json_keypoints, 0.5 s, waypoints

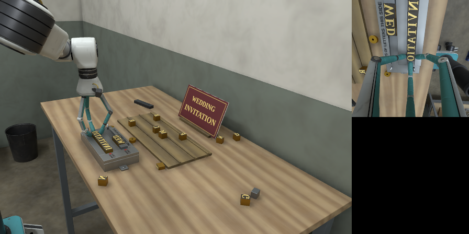R 428 -239 53, 2 0 -100, -88 47 -2, 23, tips 0 -21 200, 17 13 199, -9 6 196. Base. Camera 150 -1178 529, 51 76 -40, 84 -54 3
{"arm": {"points": [425.3, -238.0, 173.1, 446.6, -248.5, 53.5, 409.0, -228.6, 52.6], "thumb": [0.0, -20.8, 199.8], "index": [17.2, 12.6, 199.3], "middle": [-9.4, 5.7, 196.2]}, "base": [0.0, 0.0, 0.000]}

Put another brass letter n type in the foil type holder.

{"arm": {"points": [412.6, -284.3, 198.3, 439.6, -296.3, 78.9, 391.1, -273.1, 77.7], "thumb": [0.0, -23.6, 199.8], "index": [20.1, 12.7, 199.3], "middle": [-18.7, 11.0, 198.8]}}
